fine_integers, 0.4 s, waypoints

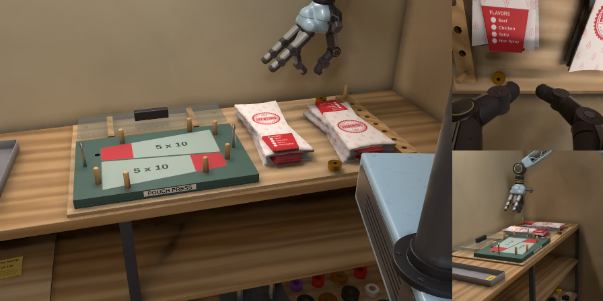R 834 223 140, 1 10 -100, -29 95 9, 21, tips 0 -23 176, 30 123 159, 0 21 178, -30 123 158. Camera -432 396 582, 87 4 -49, 4 -100 -1
83433,22302,13950,-4542,30768,1464,2106,0,-2308,17576,3034,12281,15875,0,2129,17791,-3034,12332,15830

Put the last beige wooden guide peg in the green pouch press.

88492,12449,12268,-4542,30673,1450,2103,0,-2286,17568,3034,12525,15637,0,2153,17787,-3034,12446,15740
